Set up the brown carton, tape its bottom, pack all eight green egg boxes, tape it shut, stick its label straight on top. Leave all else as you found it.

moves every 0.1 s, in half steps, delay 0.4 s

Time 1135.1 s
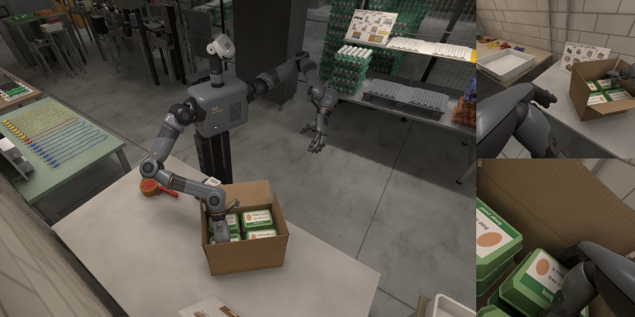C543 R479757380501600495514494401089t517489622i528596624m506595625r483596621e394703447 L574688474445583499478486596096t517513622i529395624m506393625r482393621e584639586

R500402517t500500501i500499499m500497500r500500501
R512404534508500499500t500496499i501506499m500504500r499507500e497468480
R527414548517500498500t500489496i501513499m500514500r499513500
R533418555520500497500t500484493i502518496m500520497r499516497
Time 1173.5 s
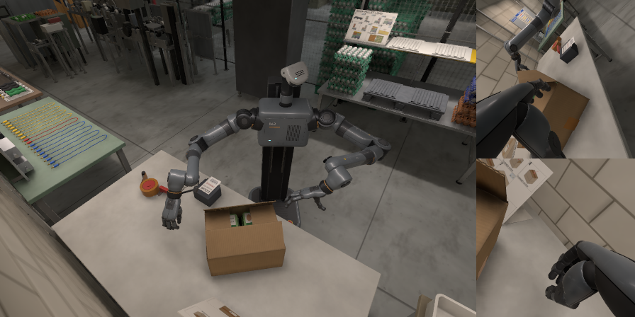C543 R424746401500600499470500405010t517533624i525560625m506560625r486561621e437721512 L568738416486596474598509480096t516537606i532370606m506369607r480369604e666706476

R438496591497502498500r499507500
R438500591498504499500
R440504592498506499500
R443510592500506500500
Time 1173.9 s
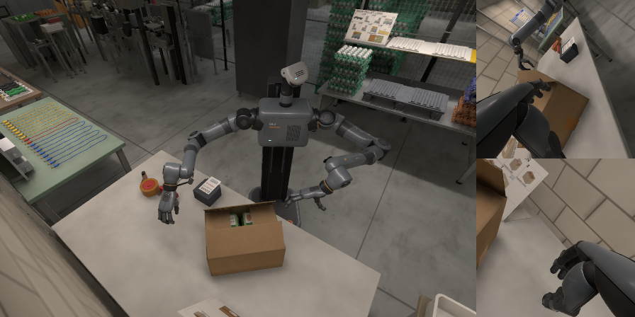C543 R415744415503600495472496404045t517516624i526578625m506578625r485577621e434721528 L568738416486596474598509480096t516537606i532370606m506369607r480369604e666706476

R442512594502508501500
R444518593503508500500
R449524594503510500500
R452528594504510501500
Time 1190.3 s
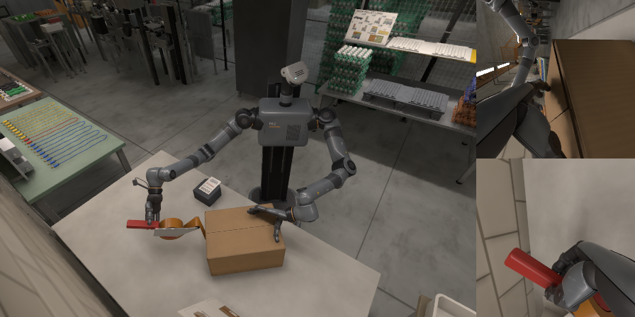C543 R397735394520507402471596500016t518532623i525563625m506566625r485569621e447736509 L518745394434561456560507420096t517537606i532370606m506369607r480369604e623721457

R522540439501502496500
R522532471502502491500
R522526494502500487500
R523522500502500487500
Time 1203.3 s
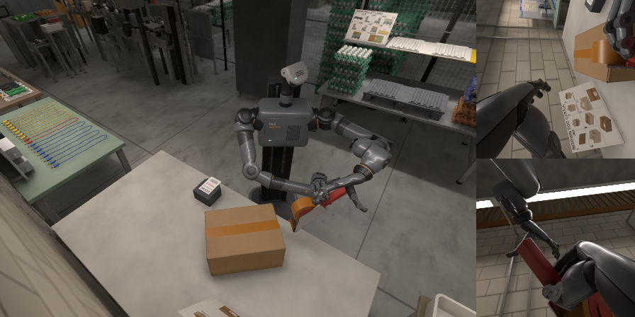C543 R588713406503501400454411498015t523532623i525565625m506561625r486561620e511737473 L581684374483563424598507483096t517537606i532370606m506369607r480369604e659693468

R510554503497500533500t494526490 L406546524518502496500
R509556502497500533500 L406544524518502496500
R512556501497500533500 L405544523518500496500
R512554501497500533500e495498496 L405544523518500496500e438498476
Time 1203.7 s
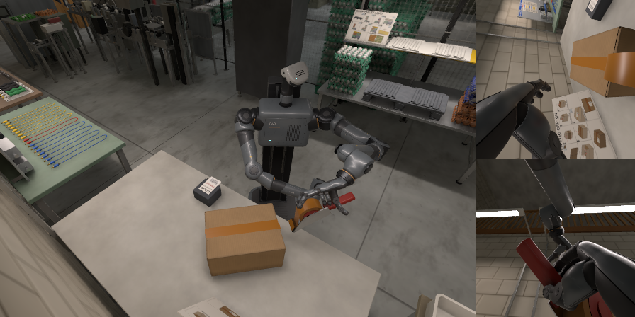C543 R595723407503498400477403501015t522531623i525565625m506562625r486561620e513737473 L566693377484571431598506483096t517537606i532370606m506369607r480369604e653695463

R507540500498498526500e496496495 L409546524516502495500
R502518501e495498496 L409548524516502495500
Rt494527489 L410554522518502496500
L415558523520502497500
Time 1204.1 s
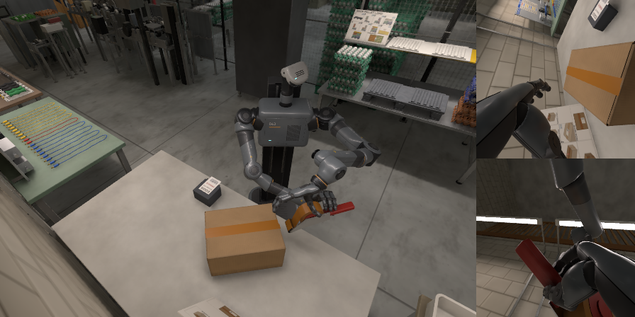C543 R598735407504497400500400503015t521531623i525565625m506562625r486561620e512738474 L545703383486580442598506483096t517537606i532370606m506369607r480369604e640696456

L421566521520502497500
L430576517521500496500
R500498500499500504500 L445586513521500496500
L462596511521502496500
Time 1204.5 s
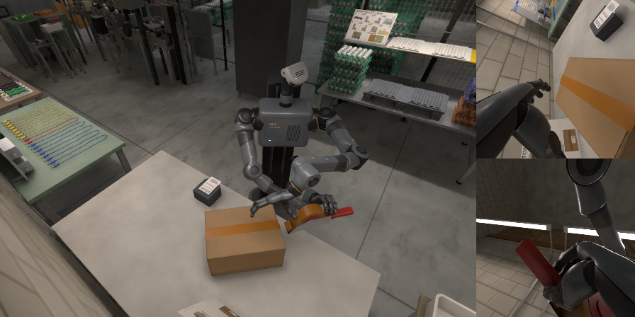C543 R599741407505496400510401505015t521531623i525565625m506562625r486561620e512738474 L525715387488588454598504483096t517537606i532370606m506369607r480369604e625696451

L479584504517502498500
Rt495526490r500499500 L492558501508500499500
L499538502
R500498503499500504500 L502534504
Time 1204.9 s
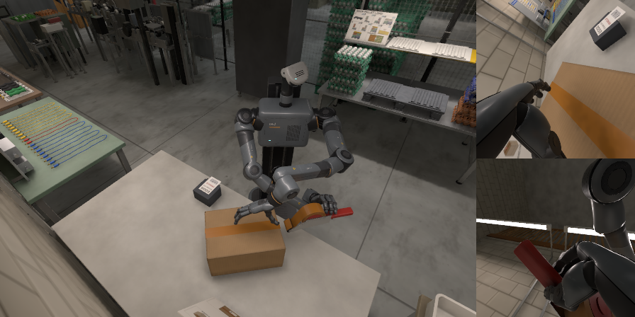C543 R599741407505496400511401504015t520531623i525565625m506563625r486562620e512738474 L510731391491595469599504483096t517537606i532370606m506369607r480369604e609700451

L502524501e503506500
hold
R500500497 L501516498t502500500
Lt503500500
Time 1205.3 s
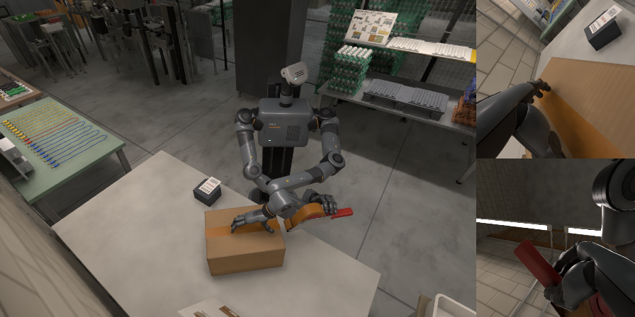C543 R599741407505496400511401505016t519531623i525564625m506563625r486561620e512737474 L507746392492597477598504483096t517537606i532370606m506369607r480369604e603705452

hold
Lt504500500i500501501
hold
R498500496t494527489r500499500 Li500502501
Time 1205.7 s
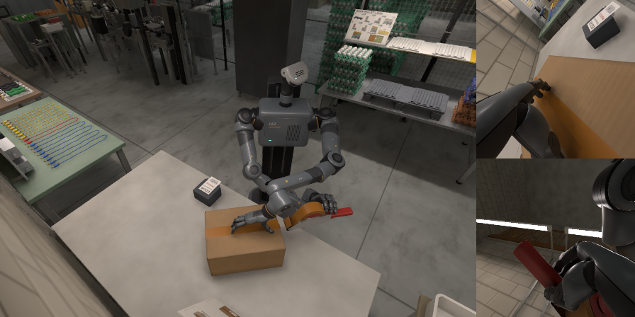C543 R599741408505496400512401505016t519531623i525564625m506563625r486561620e511738473 L508747392493597476599503483096t515537606i532369606m506369607r480369604e603705452

Lt505500500
hold
R498500499
Li500502502
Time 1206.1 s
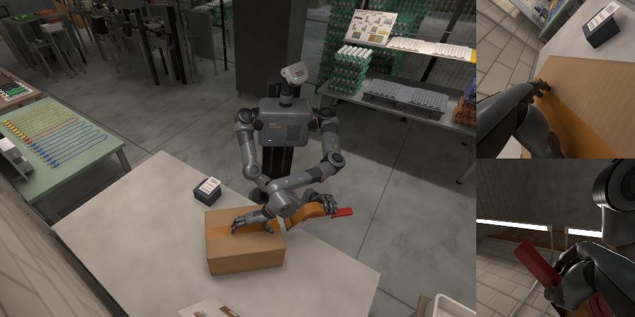C543 R599741408505496400512401505016t519531623i525564625m506563625r486561620e511738473 L508747392493597476599502483096t515537606i532369606m506369607r480369604e603705452

Lt505500501
L501514498e508488496
Le510472493
L501514498500500503500t505500501i500502502e510466493
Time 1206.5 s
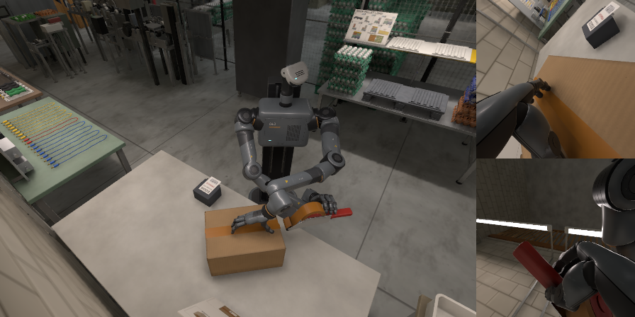C543 R598741408505496400512401505016t517531623i525564625m506563625r486562620e511738473 L508747392494597476598502483096t516537606i532370605m506369607r480369604e603705452

L500512500e509464494
Rt496526490r500498499 Li500503502e504470495
L501512498
hold
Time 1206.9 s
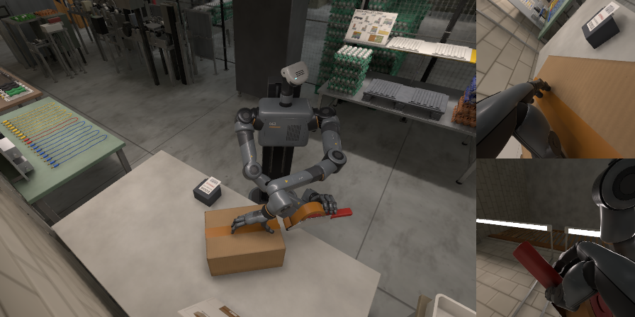C543 R598741408505496400512401505016t517531623i525564625m506563625r486562620e511737474 L508747392494597476598502483096t517537606i532370606m506369607r480369604e604701451

hold
hold
R497522498500500507500
R492544497499500512500
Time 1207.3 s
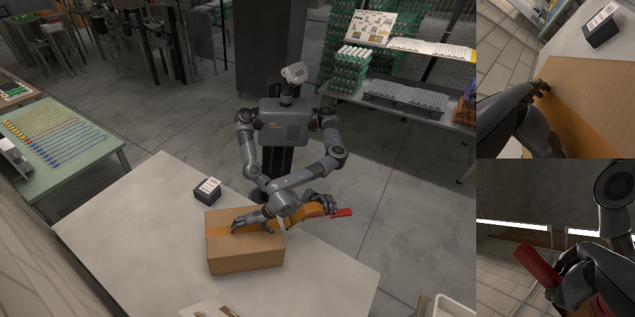C543 R598741407505496400512401505016t517531623i525564625m506563625r486561620e511737474 L508747392494597476598502482096t518537606i532370606m506369607r480369604e604694450

R490554497499500514500
R487550498499500514500
R480534497499500512500t498527489m500495498r500499500 Lt503499501
R471514495498500509500
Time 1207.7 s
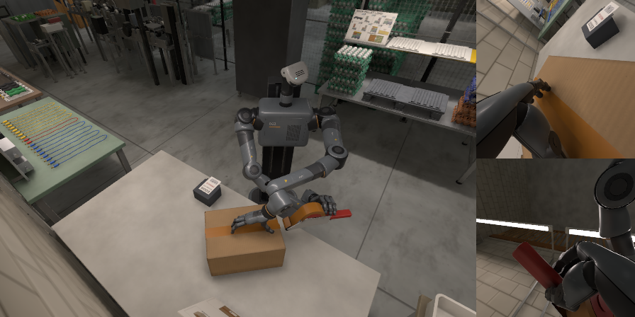C543 R598744407505496400514401505016t517531623i525564625m506563625r486561620e511738474 L508747392494597476598502482096t518537606i532370606m506369607r480369604e604694450

R475496496
R482484497499500504500
R481478496499502504500
R478476493 Lt503499501
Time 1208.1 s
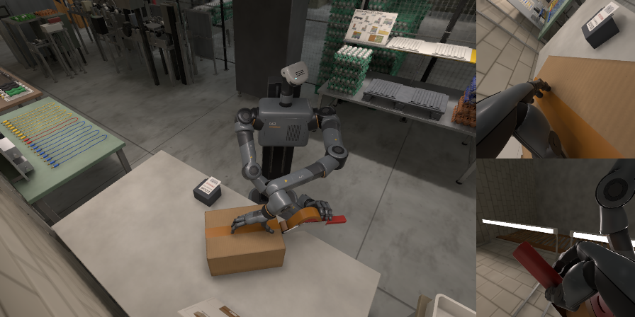C543 R594753407505495400522403506016t517531623i525564625m506563625r486561620e510740476 L508747392494597476598502482096t518537606i532370606m506369607r480369604e604694450

R479472491
R482470491t494525490i498479492r500499500
R486466495t492525490i499480493m500497499 L500512497
R491466496 L501512498t503499501
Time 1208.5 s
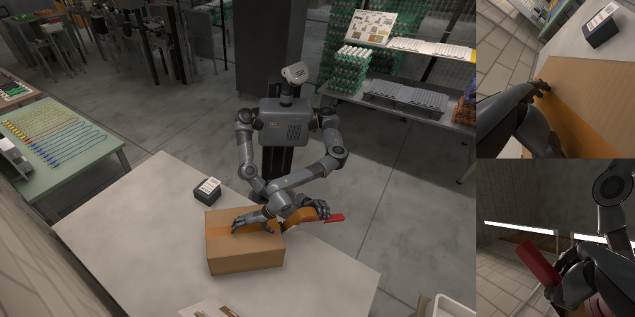C543 R592749407507495400524403507015t520532623i525566625m506563625r486561620e504738473 L508747392493597476598502482096t517537606i532370606m506369607r480369604e604694451

R494460495e484478485
R494454495t489526490m500499500r500499500e483476482
R495450496e481478486
R495450496e481480488
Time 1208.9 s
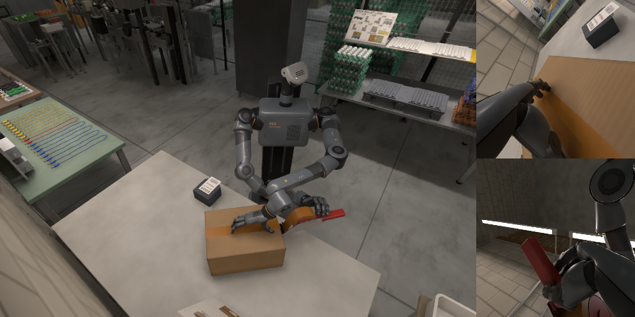C543 R590743407506495400523403506015t523532623i525567625m506561624r486560620e501737472 L508747392493597476598502482096t517537606i532370606m506369607r480369604e604694450

R495448496e484478488
R497448498t488526489r500499500e487478488
R510444497500500493500i498479492m501498499e507486490
R524442501503500480500t496525490i499481493m501495498r500495499e532496494 L501508498t502499501
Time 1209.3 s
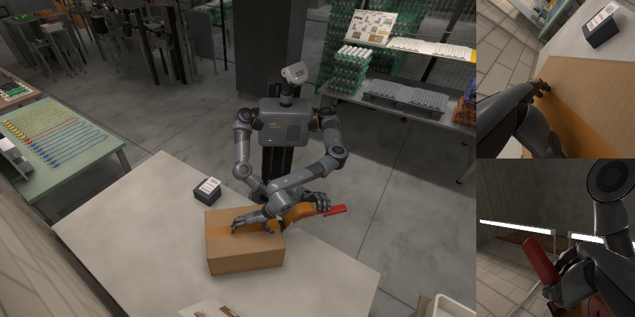C543 R589734407505495400523403506016t523532623i525567625m506561625r486559620e498733470 L508747392493597476598502482096t517537606i532370606m506369607r480369604e604694450

R533442503502500474500e545502497 L500480493i500502502
R535442504502500474500e551500499 L502448487
R534440505502500474500e551496499 L502426484t500499500i500499500
R531442509502500474500t499527490i499483494r500495498e550494500 L502418487t498500500i500498499
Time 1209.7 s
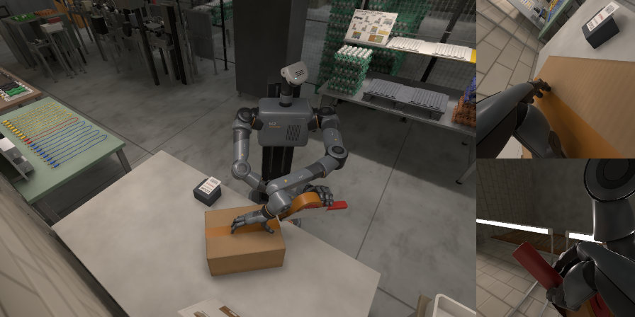C543 R591723406505496400518402505016t515531623i525564624m506564626r486562621e496730468 L508747392493597476598502482096t517537606i532370606m506369607r480369604e604694450

R518466506501500486500 L502420491i500498498
R504488501 L503420490498500503500
L521422489493506510500e528472499
L547422488487510518500t500501499e574480498
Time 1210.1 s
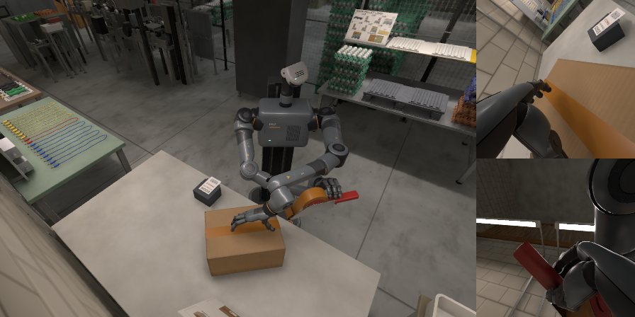C543 R598710407504497400496400502016t515530623i525564624m506563625r486561621e507730468 L508736389493597476598503483096t519536607i532371608m506369607r480369604e603690450

L574428488481508518500e598488499
R505498504 L590438488480504517500
L595448487480502513500
R499496502499500502500t499527490i499482493r500497499 L592454484481500508500
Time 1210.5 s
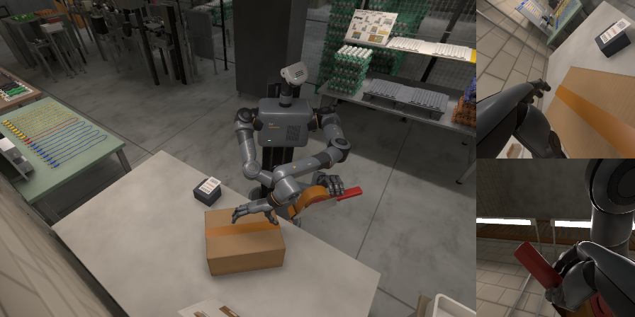C543 R599708407504498400491400502016t516530623i525564625m506563625r486560620e511730468 L511719386487595473598507480096t517537607i532370606m506369607r480369604e604683451

L592460484482498507500e583498523
R493496502500500500500 L595460484481496506500e581496529
R466484502501500488500 L598460487479496504500e576496532
R433470502503500477500 L596462485479496504500e569498535
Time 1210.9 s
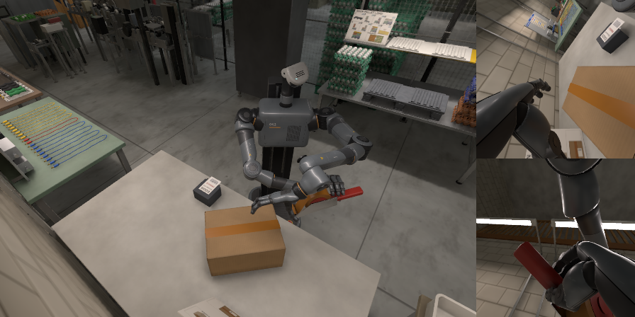C543 R600707407504498400491400502016t516530623i525564625m506563625r486560620e511730468 L530706383476588459596515475096t517537606i532370606m506369607r480369604e626682452

R415464503502500471500 L594462486479494501500e562496534
R412464504501500468500t500527490m500497499 L592462484478492499500e560496540
R412464504501502468500 L594460486478490499500e554492541
R415464503503502470500 L594460486477490497500e548494539
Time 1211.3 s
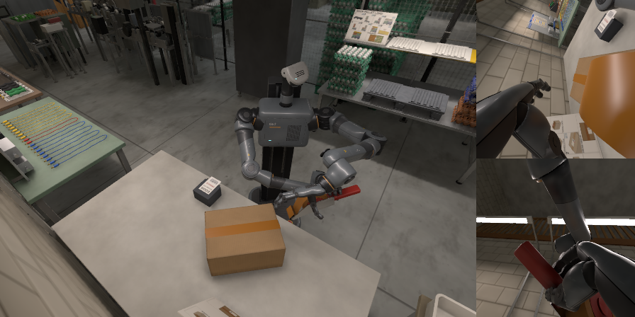C543 R595705407504499400484401501016t516530624i525564625m506562625r486560620e509730468 L551697379473579445596515475096t517537606i532370606m506369607r480369604e644681458

R416464504503500470500 L576464490480490497500e537492533
R415462503501500468500 L553474493484492495500e528492529
R413464502503502470500 L525484497
R415464503503502470500 L508494499
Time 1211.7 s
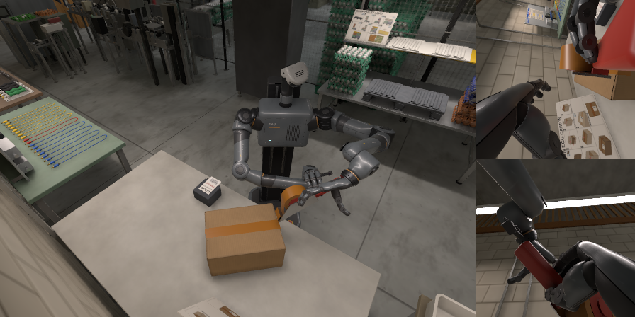C543 R575698407504501400460408498016t517530624i525564625m506562625r486560620e497732469 L571688376477569431597511479096t517537606i532370606m506369607r480369604e657680467

R415464503503502470500e464508518
R416464504500502470500e465506516 L500500500499498502500
R416464504500502470500e468506519
R416464504503500470500e473508519 L500500503500500500500
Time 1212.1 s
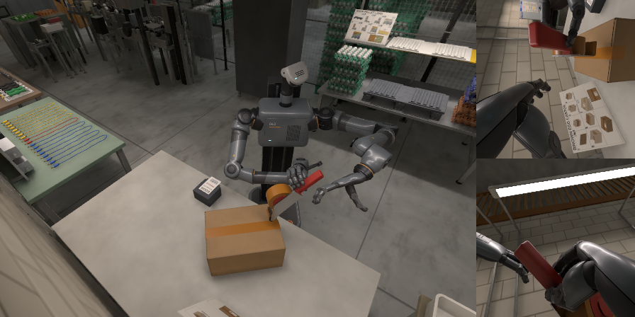C543 R557690408504503400439421495016t517530624i525564625m506562625r486559620e487735473 L581683374482562424598507482096t517537606i532370606m506369607r480369604e663679473

R415462503503500470500e477506517
R415464503503502470500t501527490e480508517
R416464504503502470500e484506515 L500498500
R416464504501502468500e486506512
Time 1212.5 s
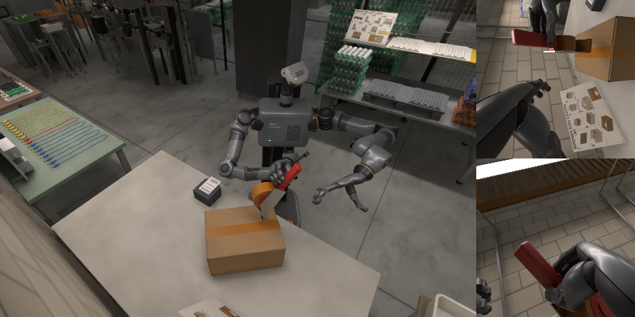C543 R539683408505504400422438493016t517530624i525564624m506562625r486560620e480737477 L581683374482562424598507483096t517537606i532370606m506369607r480369604e663679473

R415464506501502468500e490504510
R421464505502500471500e495502506
R452478504502500484500e499500502
R486492502e501498498
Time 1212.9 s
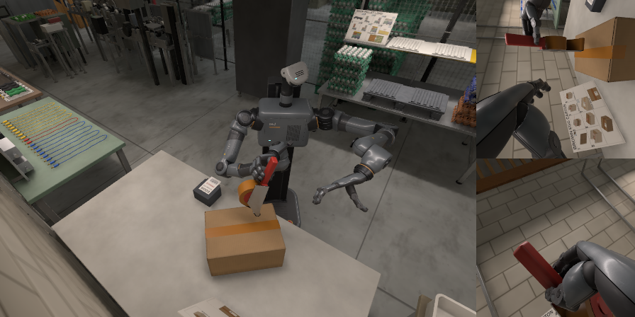C543 R520676408506507400409459492016t517530624i525564624m506563625r486560620e475739481 L582683374482562424598507483096t517537606i532370606m506369607r480369604e663679473

Rt503528489e501498498
hold
R502498501498500499500
hold
